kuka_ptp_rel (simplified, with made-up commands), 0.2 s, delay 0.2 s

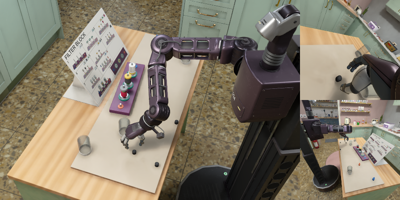R joints 86 21 -114 105 -141 69 -80, 490 -14 63, 0 0 -100, 100 4 0, 42, tips 12 12 105, 20 66 106, 5 66 106, -8 34 55, -18 32 50. Torso joints 689. Base. Camera 562 749 1168, -11 -67 -74, -99 13 4

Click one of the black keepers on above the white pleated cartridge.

PTP_REL {A1 -0.05, A2 -0.14, A3 -0.01, A4 -0.28, A5 0.06, A6 -0.16, A7 -0.20}
GRIP(41.7)
